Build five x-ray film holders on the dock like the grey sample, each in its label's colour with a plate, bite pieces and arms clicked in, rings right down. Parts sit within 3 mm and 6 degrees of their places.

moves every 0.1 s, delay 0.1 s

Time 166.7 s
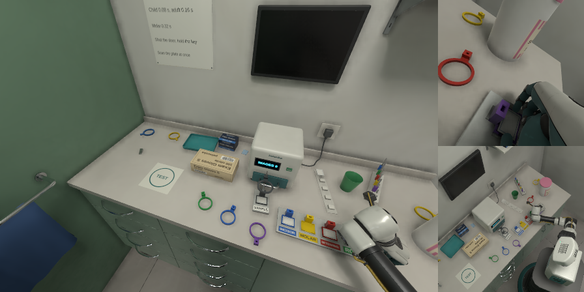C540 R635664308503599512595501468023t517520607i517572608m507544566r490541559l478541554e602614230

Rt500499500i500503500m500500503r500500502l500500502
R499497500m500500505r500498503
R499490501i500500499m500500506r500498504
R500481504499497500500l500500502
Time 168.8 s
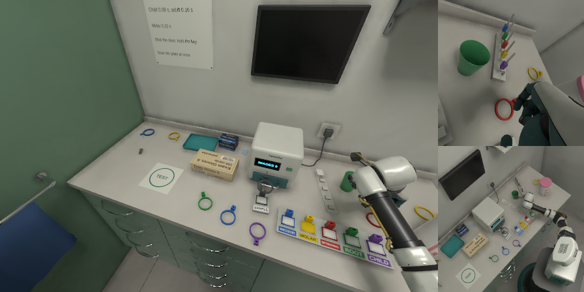C540 R636639336493599490592510537026t517518607i517575607m507543574r490540567l479540559e604610254

hold
B499499501
B497495506
B494489513
B490483519
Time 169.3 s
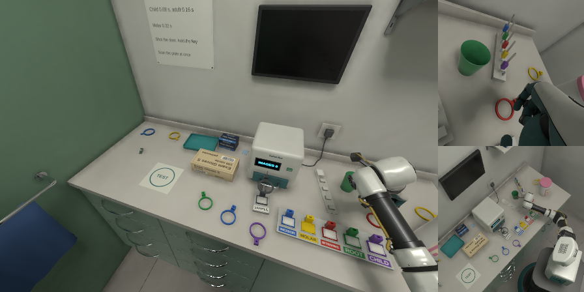C540 R636639336493599490593510537026t517518607i517575607m507543574r490540567l479540559e605610253

R502499498500500501500 B486478524
B484473529
B483470533
B481467537
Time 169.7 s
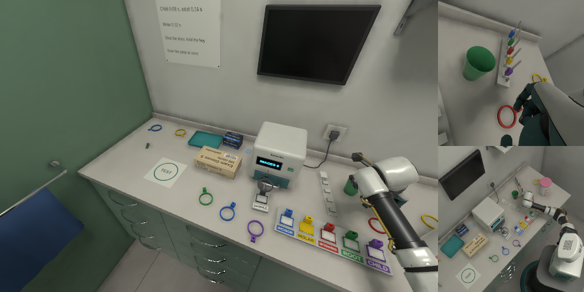C540 R637639335492599490592511537026t517518607i517575607m507543574r490540567l479540559e606609254

B480466539
B480465539
B480465538
B482468536
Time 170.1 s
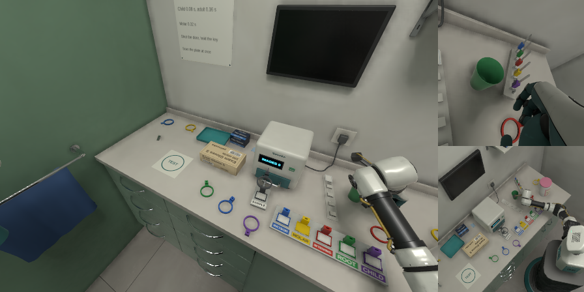C540 R636639336492599490592511537026t517518607i517575607m507543574r490540567l479540559e604609254

B483471533
B485474529
B487478524
B490484519
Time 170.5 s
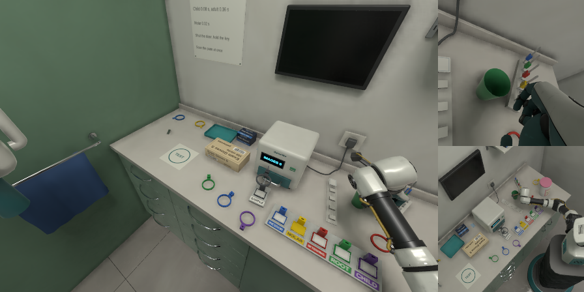C539 R636639336492599490592511537026t517518607i517575607m507543574r490540567l479540559e603609254

B494490513
B497495506
hold
hold
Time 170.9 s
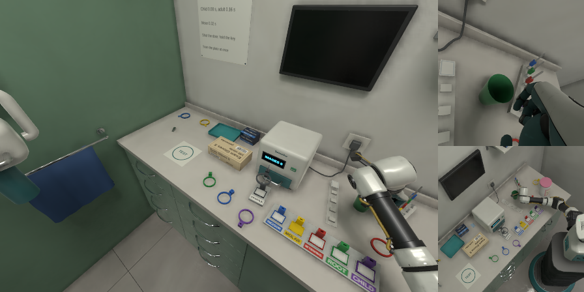C539 R635639336492599490592511537026t517518607i517575607m507543574r490540567l479540559e603609254

hold
hold
R501499505501497500500
R500499512502494500500
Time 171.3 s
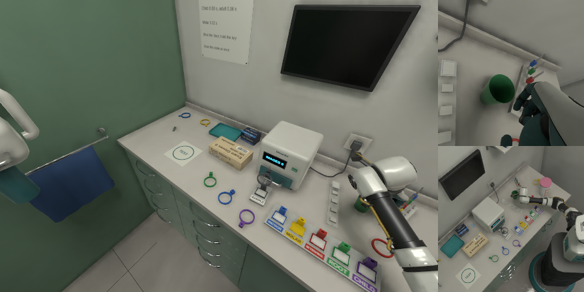C540 R636639336493599490592511537026t517518607i517575607m507543574r490540567l479540559e604609254

R499499521502490500500
R498499528503487500500
R498501534504484499500
R499504537504482499500
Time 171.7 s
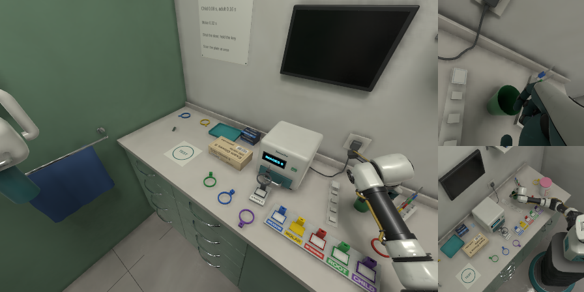C540 R636640345493599492585510551026t517518607i517575607m507543574r490540567l479540559e599611262

R499509538504482499500
R499514537504482499500
R500518537504482499500
R500521536504483498500
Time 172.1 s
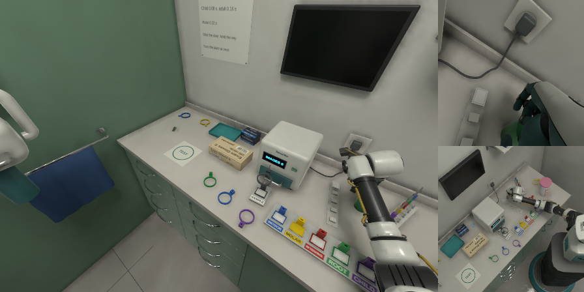C540 R636645361496600495569506572026t517518607i517575607m507543574r490540567l479540559e592610274

R498519531504485498500
R497517525503487497500
R498514517503491497500
R497512509502495498500
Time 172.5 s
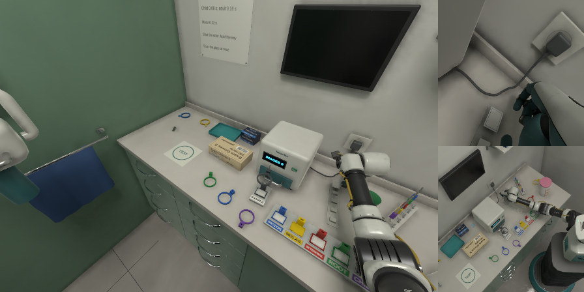C540 R636652373498600498554503584026t517518607i517575607m507543574r490540567l479540559e587607282

R498506503
hold
R499499499501500500500
R499498498
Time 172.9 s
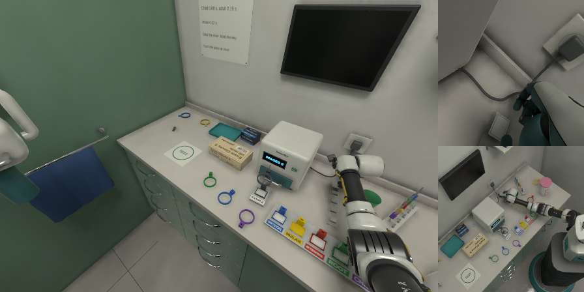C540 R636656376500600500550500586026t517518607i517575607m507543574r490540567l479540559e585606284

hold
hold
R498506498
R498513497501500499500
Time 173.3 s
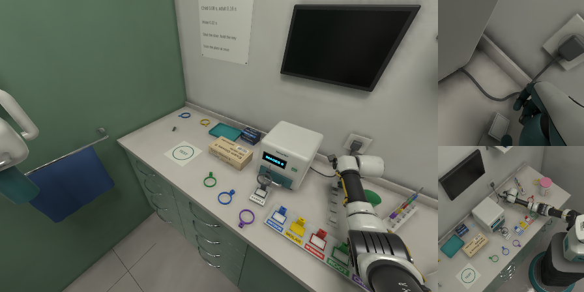C540 R636656376500600500550500586026t517518607i517575607m507543574r490540567l479540559e585606284

R498515498
R499512498
R499507499
R499505499
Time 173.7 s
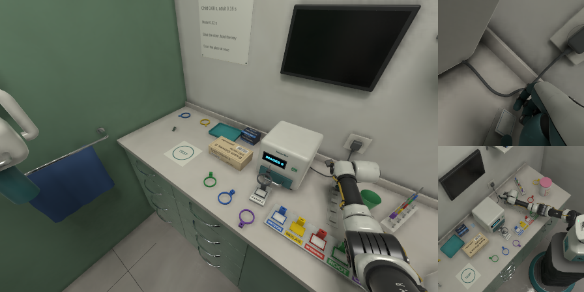C540 R636663376501600501550499586026t517518607i517575607m507543574r490540567l479540559e584607284

R499503499
R498502498
hold
hold
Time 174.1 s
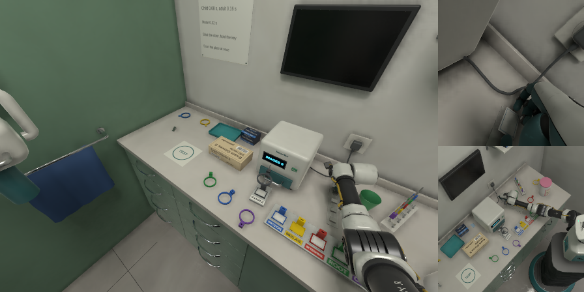C540 R636665376501600501550499586026t517518607i517575607m507543574r490540567l479540559e583607285

hold
R499498499
Rt500505499i500495500
hold
Rt500504500i500495501
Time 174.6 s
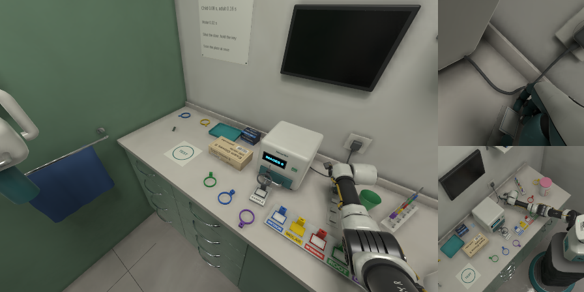C540 R636665376501600501550499586022t517521606i517572607m507543574r490540567l479540559e583607285

Rt499499500i500499500
Rt500501499i501497498m500500498r500500497l500500499
Rm500500497l500500497
R499497498t501504499i501496499m500500497r500500497
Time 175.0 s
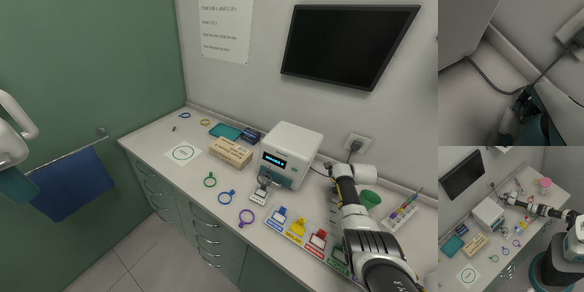C540 R636665376501600501550499586022t516520607i517571608m507543574r490540566l479540559e583607285

R499494498i500496499m500500497r500500497l501500498
R499491498m500500497r500500497l501501498
R499488499m500500497r500500497l500501498
R499488499
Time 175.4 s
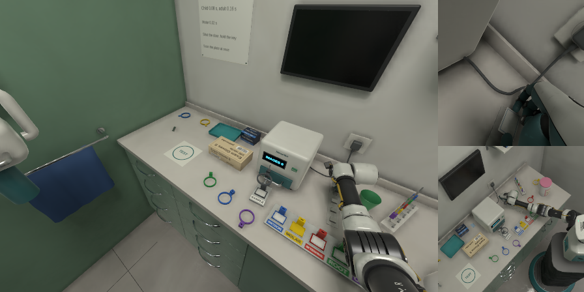C540 R636664375501600501550499586022t517521607i517572608m507544569r490540562l479540556e584607284

R499491499m500501498r500501498l500500499
hold
hold
hold
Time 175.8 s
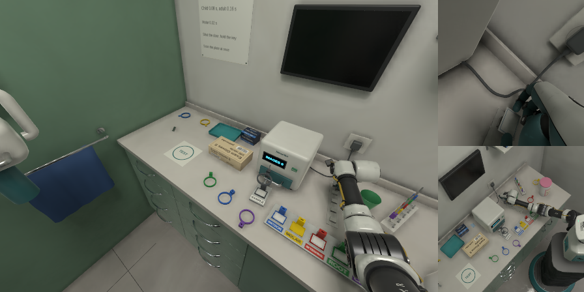C540 R636661376501600501550499586022t517521607i517572608m507545567r490541559l478540554e584607284

hold
R499497498
R499496498
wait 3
R498490497500502501500
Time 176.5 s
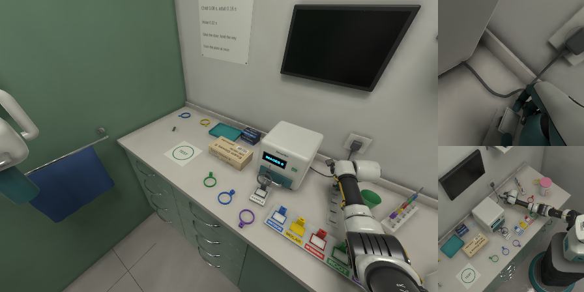C540 R636661375501600501550499586022t517521607i517572608m507545567r490541559l478540554e584607284

R496482494500505503500
R491475488499510507500
R484474481498516511500
R475474476496522512500
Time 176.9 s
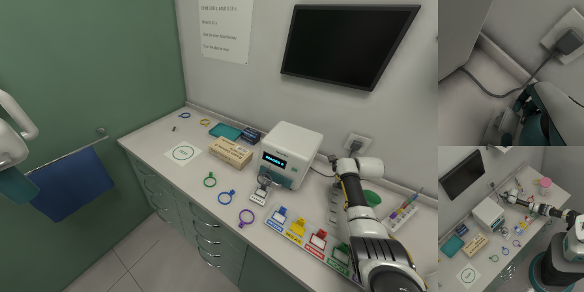C540 R634654372494600500559503581022t517521607i517572608m507545567r490541559l478540554e587610279

R467478473495526512500
R460482473495528510500
R456486473495529507500
R454490477496527503500
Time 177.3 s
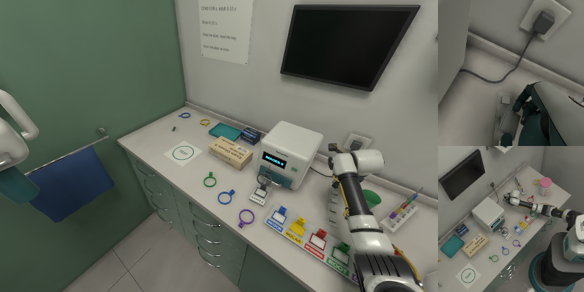C540 R619646362479598501583517553022t517521607i517572608m507545567r490541559l478540554e584616273

R454492481497525501500
R460494487498519499500
R470496492498513499500
R483497496499507499500
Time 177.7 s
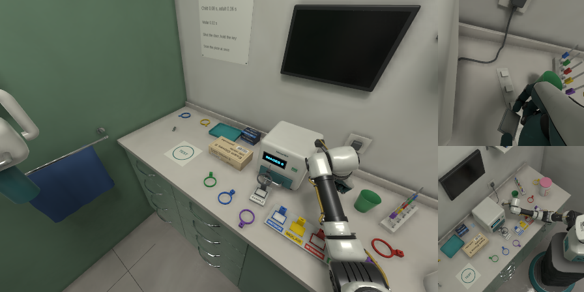C540 R603643355480598505595519524022t517521607i517572608m507545567r490541559l478540554e572622274

hold
hold
R499499499
hold
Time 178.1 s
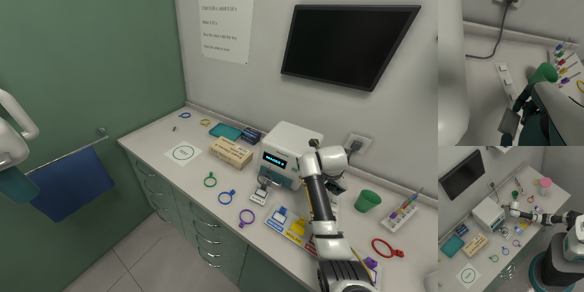C540 R601643355480598505596518520022t517521607i517572608m507545567r490541559l478540554e570622274

hold
hold
R498499500t499503499
hold
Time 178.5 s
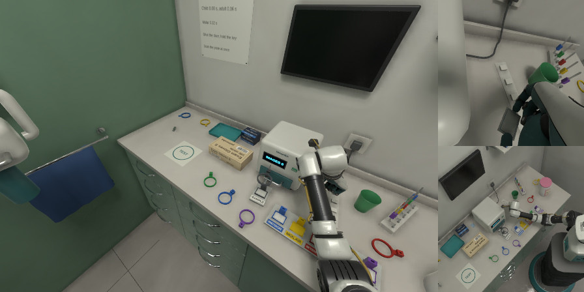C540 R600643355480598505596518520022t517521607i517572608m507545567r490541559l478540554e570622274

hold
hold
B496500500
B485500500
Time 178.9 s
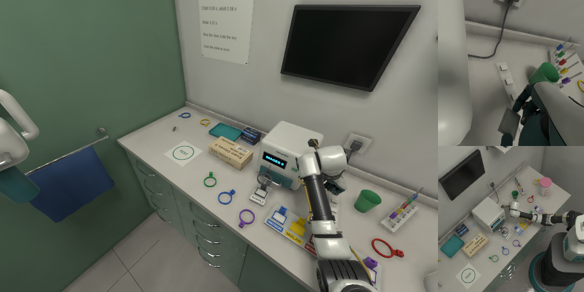C540 R600643355480598505596518520022t517521607i517572608m507545567r490541559l478540554e570622274

B470499500
B456499500
B447499500
B444499500
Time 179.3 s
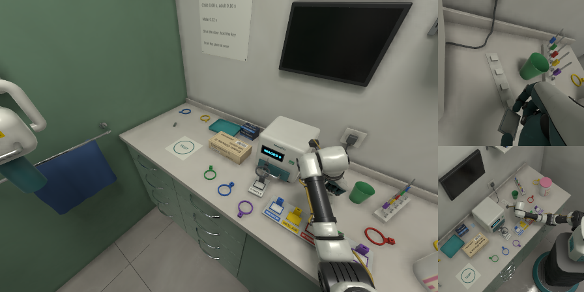C540 R600643353480598504596518520022t517521607i517572608m507545567r490541559l478540554e570623274

B447498500
B456499500
B468499500
B484500500
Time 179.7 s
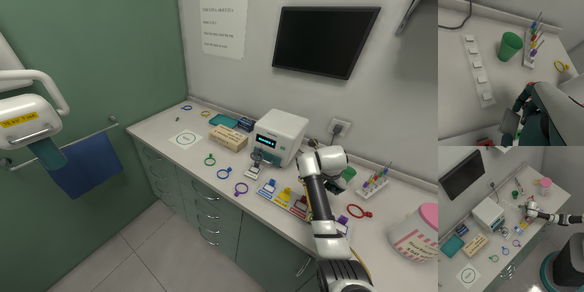C539 R600643356480598505596518520022t517521607i517572608m507545567r490541559l478540554e569623279

hold
hold
hold
hold
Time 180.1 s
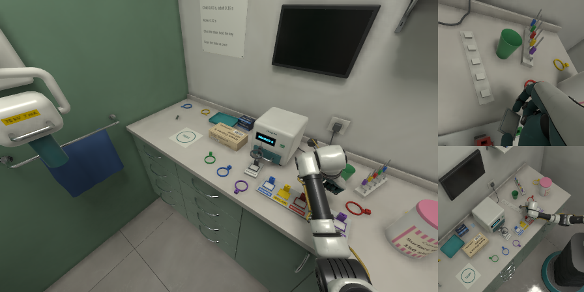C540 R600644355480598504596518520022t517521607i517572608m507545567r490541559l478540554e569622275

hold
hold
hold
hold
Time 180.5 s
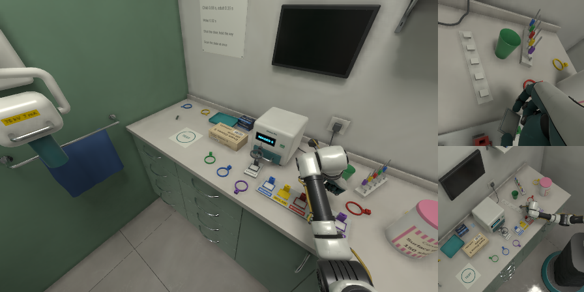C540 R600643355480598505596518520022t517521607i517572608m507545567r490541559l478540554e570623275

R492501501499504499500
R485503501499510498500
R476505504499517496500
R470505505499522495500
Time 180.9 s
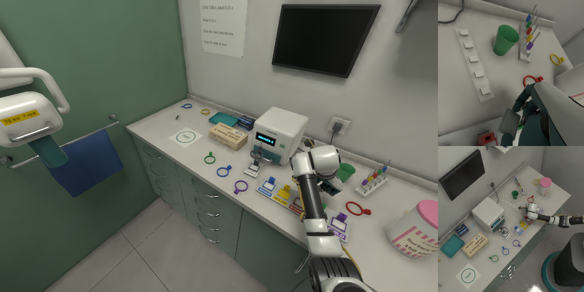C540 R596645355483598506598517510022t517521607i517572608m507545567r490541559l478540554e566623276

R463506506498526493500
R459508505499528492500
R456515504500530492500
R458521502500529493500
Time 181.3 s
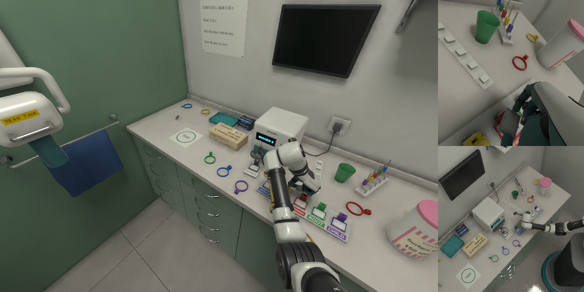C540 R580650358497600509594506468022t517521607i517572608m507545567r490541559l478540554e544619285

R469522505502526495500
R483520509503521496500
R494517509503514498500
R499514506502508499500
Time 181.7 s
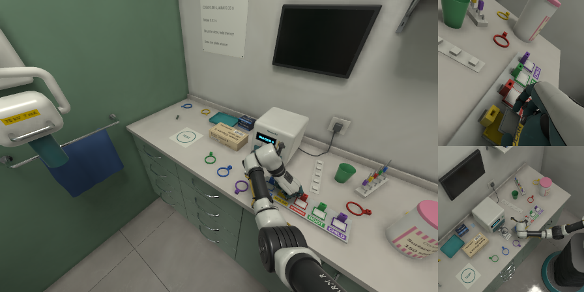C540 R572659362506599511580501441022t517521607i517572608m507545567r490541559l478540554e538613292

R500507502
R499501500501501500500
hold
hold
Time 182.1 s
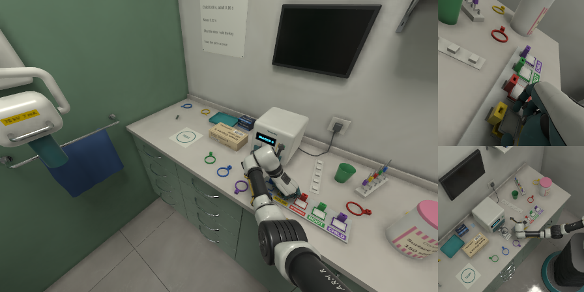C540 R572661363507599512578502438022t517521607i517572608m507545567r490541559l478540554e538612293

hold
hold
R500498499
R501498499
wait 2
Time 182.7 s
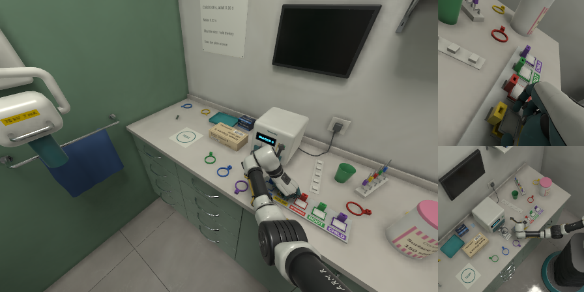C540 R572661363507599512579502438022t517521607i517572608m507545567r490541559l478540554e538612293

hold
R499500499503500503500
R500502499506500505500
R500503498505500504500
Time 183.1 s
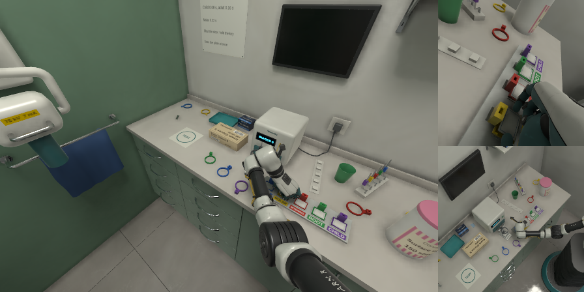C540 R572662363503599516578507438022t517521607i517572608m507545567r490541559l478540554e539614292

R500502498503500502500
hold
R501499499500500499500
R500500499497500496500
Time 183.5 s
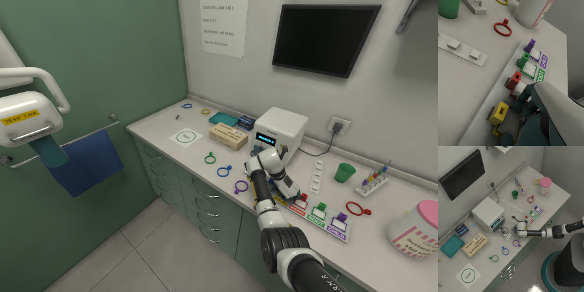C540 R572663363501598518578510438022t517521607i517572608m507545567r490541559l478540554e539615290

R499500499494500493500
R498500498
R497499497
hold
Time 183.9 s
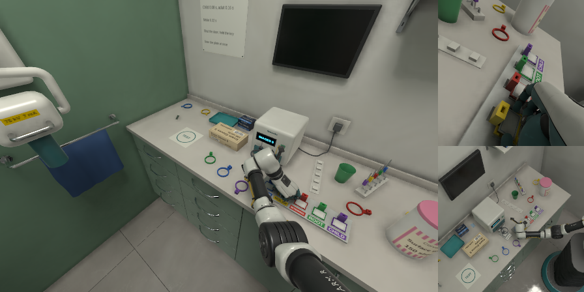C540 R573664362508599512579502438022t517521607i517572608m507545567r490541559l478540554e538613292

R497498497
hold
hold
hold
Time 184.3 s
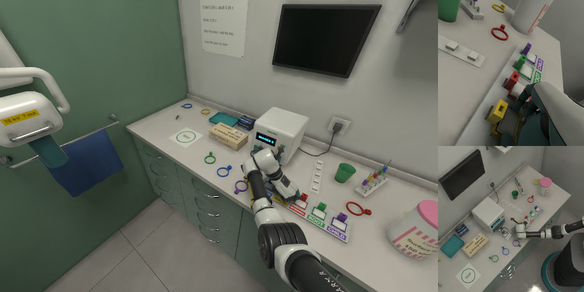C540 R572664362508599513579502438022t517521607i517572608m507545567r490541559l478540554e538613292

hold
Rt499502499i500497499
Rt500501500i500499500
Rt500499500i500501500
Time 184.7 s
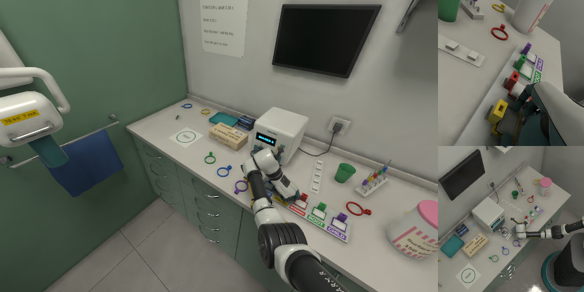C540 R572664362508599513579502438022t517521607i517572608m507545567r490541559l478540554e538613292

Rt500497500i500503500
hold
Rt500499500m500499503r500500502l500500502
R500497499m500499505
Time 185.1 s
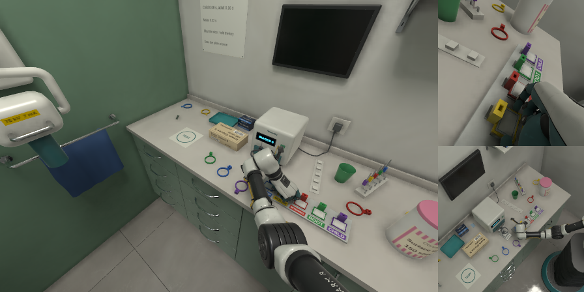C540 R572664362508599513579502438026t517518607i517574608m507545567r490541559l478540554e538613292

R500490499m500500505
R502480501m500500504r500500502l500500502
R507470508499500500500
R513464515m500500502r500500502
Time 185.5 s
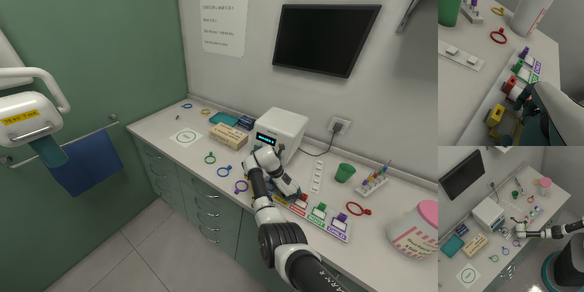C540 R573657363508599512579502438026t517518607i517575608m507544573r490541562l478540557e539611294

R517465520r500500502l500500501
R517471521r500500502
R513478518501500500500r500500502l501500501
R508484512
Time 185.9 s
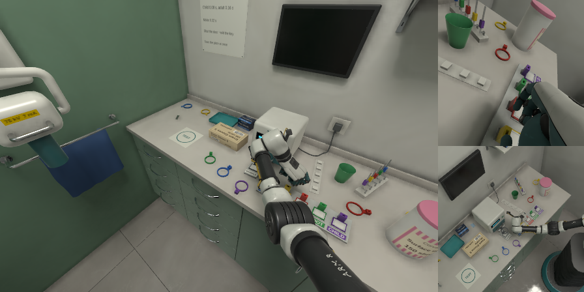C540 R580646371507599512579501438026t517518607i517575608m507544574r490541564l478540558e542603301

R504490505r500499501
Rl500499501
hold
hold
hold
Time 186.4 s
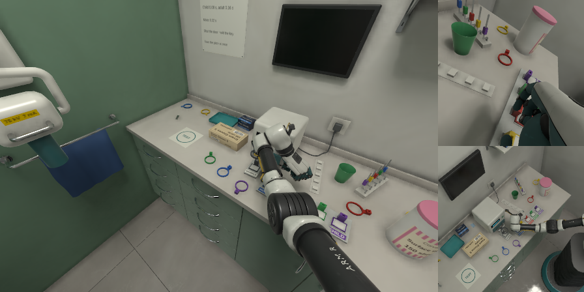C540 R581643373507599512579502438026t517518607i517575608m507544574r490540566l478539559e543598304

Rt500499503i499504505
Rt501491512i498513514
Rt500480516i498523515
Rt500474512i500524509
Rt499481504
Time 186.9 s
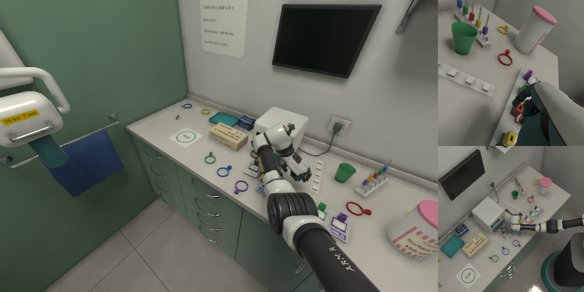C540 R581643373507599512579502438058t517499624i514600624m507544574r490540566l478539559e543598304

Rt498491499i501506499
Rt498496499
hold
hold
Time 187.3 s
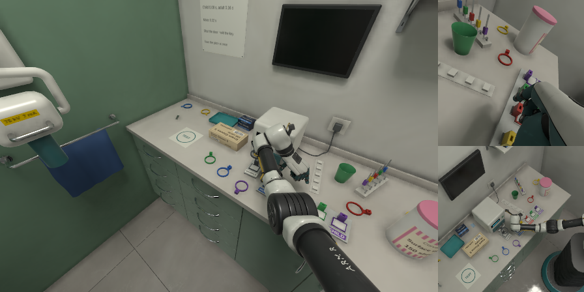C540 R581643373507599512579502438070t515489623i515603625m507544574r490540566l478539559e543598304

hold
R506499497499495500500t500505502i500494501
R514500495497490500500t500511502i500488501
R525502491495484499500t500511501i500490500
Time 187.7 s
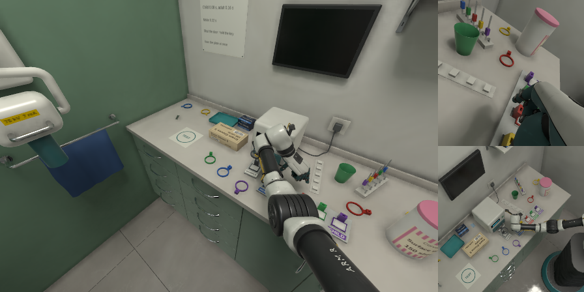C540 R584644373506599511583501444061t515493624i515595627m507544574r490540566l478539559e545600303

R533502487494478499500t500511500i500494499
R539503484492474499500t500509499i500493499
R543502483491471499500t500510500i500490500
R543502482490470499500t500511500i500489500
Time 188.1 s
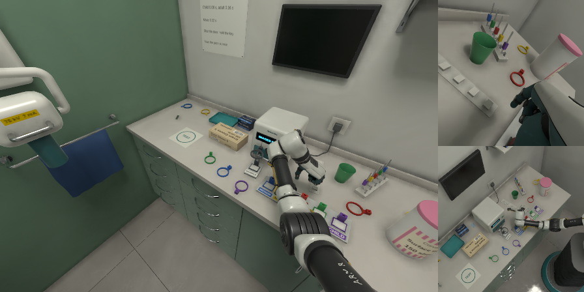C540 R600646367505600502597496476042t515507624i515584626m507544574r490540566l478539559e554611294

R542502482491469498500t500511500i500489500
R541502482492469497500t500510500i500489500
R541501481492469497500t500509500i500494500
R540501481492469497500t500499500
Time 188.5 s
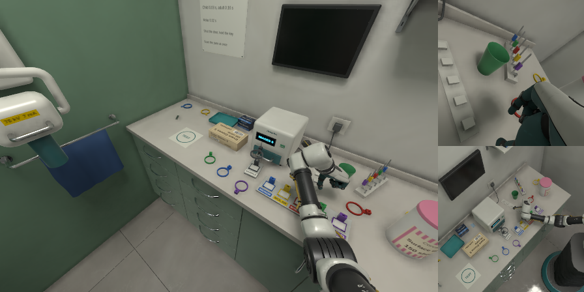C540 R618647359509599492597492521023t515520625i515571626m507544574r490540566l478539559e568618281

R539502481492469497500t501509498i501487497m500500499r500500499
R538502481492470497500t500504500i500498500m499500500r500500501
R539502479492469496500
R537503479492469496500t500506499i500496499m500500499r500500499
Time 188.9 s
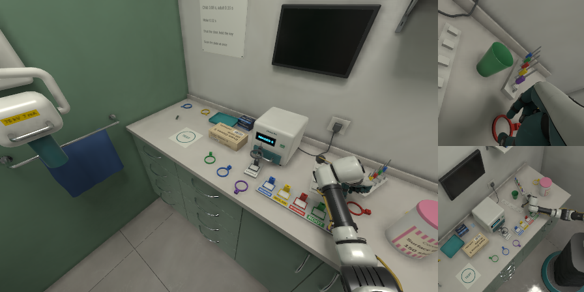C540 R635649351519597486578494562016t515524624i516567625m506544574r490540566l478539559e585619266

R535503480492471496500t500501500i500502500m500500501r500501500
R531503483492475496500t500499500m500500501
R524504486494480497500i499505501m500500501
R516508490496486498500
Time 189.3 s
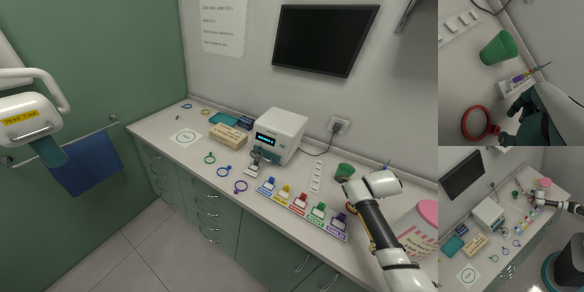C540 R648651345529594484550499586016t515525624i516568625m506544575r490541566l478539559e599613254

R510509494498491499500
R504506498r500499500
R501501499
hold
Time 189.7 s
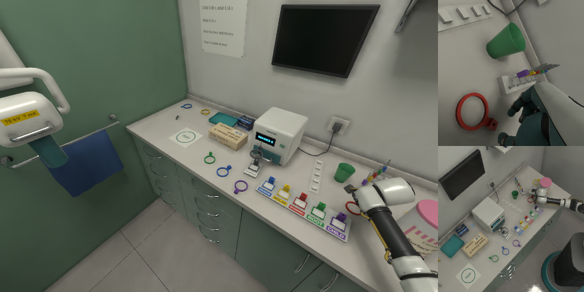C540 R651654343531594485543500590017t515525624i515569626m506544575r490540566l478539559e602612252

hold
hold
R499506499500499499500
R500514499
R499517499499499499500
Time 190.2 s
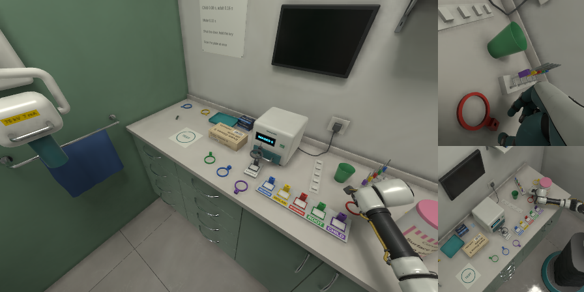C540 R651657343532594485542500591017t515525624i515569626m506544575r490540566l478539559e601613252

R499514500
R499511500
R499507499
hold
